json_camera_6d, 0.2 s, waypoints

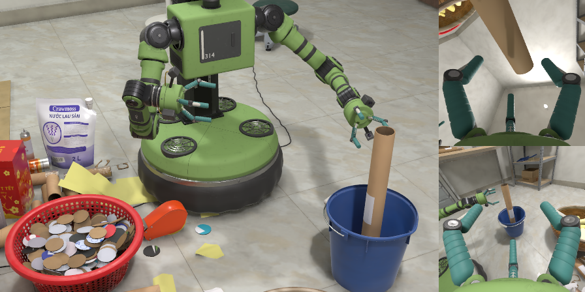R -21 -119 1757, 98 15 -12, -15 15 -98, 102. L 455 -42 1860, 11 52 -85, 99 -7 8, 102. Camera 1437, -2 -85 -52
{"right": {"position": [-0.021, -0.119, 1.757], "rotation": [0.129, -0.976, -0.174, -0.148, 0.154, -0.977], "gripper": 0.102}, "left": {"position": [0.455, -0.042, 1.860], "rotation": [0.021, 0.853, 0.522, 0.994, -0.074, 0.082], "gripper": 0.102}}

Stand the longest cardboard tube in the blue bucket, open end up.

{"right": {"position": [-0.021, -0.119, 1.757], "rotation": [0.130, -0.976, -0.174, -0.148, 0.154, -0.977], "gripper": 0.102}, "left": {"position": [0.450, -0.075, 1.893], "rotation": [0.023, 0.854, 0.521, 0.994, -0.075, 0.078], "gripper": 0.102}}
